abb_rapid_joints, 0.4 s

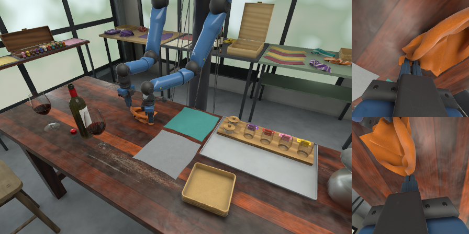R joints -14 24 79 0 -103 -76, 562 -96 78, 0 0 -100, 100 0 0, 2. L joints -17 23 69 3 -93 -32, 541 62 14, -5 -5 -100, -75 -66 7, 10. Torso joints 721. Base. Camera 1207 756 724, -64 -49 -59, -60 80 -1
T_ROB_R: MoveAbsJ [-14.0,23.7,78.8,0.0,-102.7,-76.1], vmax, fine, tool0;
T_ROB_R: g_MoveTo 2.2;
T_ROB_L: MoveAbsJ [-17.0,22.8,68.7,3.3,-93.4,-31.7], vmax, fine, tool0;
T_ROB_L: g_MoveTo 9.9;
Set_torso [721.1];
Set_base [0.0,0.0,0.0];

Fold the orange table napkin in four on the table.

T_ROB_R: MoveAbsJ [-14.0,23.7,78.7,0.0,-102.6,-76.1], vmax, fine, tool0;
T_ROB_R: g_MoveTo 3.3;
T_ROB_L: MoveAbsJ [-15.9,23.8,66.7,5.8,-93.9,-32.7], vmax, fine, tool0;
T_ROB_L: g_MoveTo 24.8;
